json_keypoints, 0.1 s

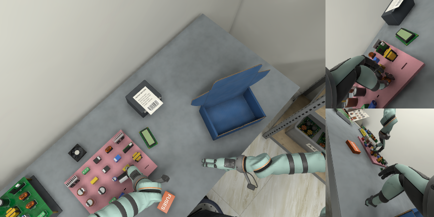R 352 -163 58, 22 26 -94, 60 72 34, 67, tips 12 -1 105, 18 79 105, 4 79 105. L 476 125 56, -2 8 -100, -98 -22 0, 22, tips 13 -22 104, 18 -57 106, 3 -57 106. Base. Camera 346 69 1096, 29 -16 -94, -50 -86 0
{"right": {"points": [325.0, -193.9, 170.5, 325.6, -194.4, 42.8, 378.2, -131.7, 72.5], "thumb": [12.5, -0.8, 104.7], "index": [18.1, 78.7, 104.9], "middle": [3.5, 79.0, 105.4]}, "left": {"points": [478.8, 114.9, 175.2, 455.9, 120.3, 55.6, 497.1, 129.6, 55.6], "thumb": [12.7, -22.0, 104.4], "index": [17.8, -56.8, 105.6], "middle": [3.5, -57.0, 105.6]}, "base": [0.0, 0.0, 0.000]}

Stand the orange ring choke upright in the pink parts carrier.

{"right": {"points": [324.8, -193.3, 170.6, 325.4, -194.1, 42.9, 378.2, -131.1, 72.7], "thumb": [12.8, -0.1, 104.5], "middle": [3.6, 78.4, 105.2]}, "left": {"points": [478.6, 116.1, 163.7, 455.0, 121.3, 44.2, 497.4, 130.9, 44.2], "thumb": [12.3, -21.0, 104.5], "index": [17.9, -57.4, 105.7], "middle": [3.5, -57.3, 105.7]}}
